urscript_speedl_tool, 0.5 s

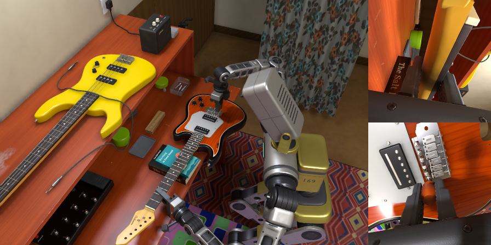R 139 1262 1275, -2 100 -5, 51 5 86, 17. L -140 1283 800, -68 1 73, 3 -100 5, 22. Base. Camera 1368, -2 73 68, 100 3 0

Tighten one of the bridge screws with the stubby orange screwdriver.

speedl(in_tool([0.000, -0.001, 0.011, 0.00, 0.00, -0.50]), a=5) # right
rq_move(254) # right
speedl(in_tool([0.000, 0.000, 0.000, 0.00, 0.00, 0.00]), a=5) # left
rq_move(255) # left
set_base([0.000, 0.000, 0.000])
